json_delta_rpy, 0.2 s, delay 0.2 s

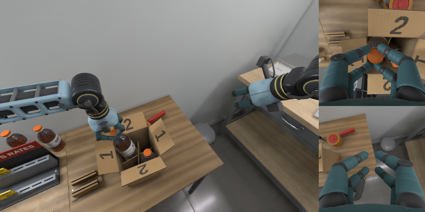R 463 -268 417, 55 16 -82, 26 -97 -1, 12, tips 18 -14 131, 19 14 131, -19 14 131, -19 -13 131. L 405 171 298, 7 -1 -100, 40 -91 4, 12, tips 21 17 130, 19 -10 128, -19 -6 127, -19 11 128. Base. Head 0 48. Camera 133 -3 750, 67 0 -74, 0 -100 0

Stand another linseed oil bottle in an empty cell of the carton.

{"right": {"position": {"x": -0.1, "y": 0.8, "z": 0.2}, "grip": 0.11}, "left": {"position": {"x": 10.6, "y": 46.0, "z": 0.1}, "rotation": {"roll": 0.0, "pitch": -0.5, "yaw": -3.6}, "grip": 0.13, "thumb": {"thumb_x": 0.1, "thumb_y": -1.3, "thumb_z": -0.2}}}
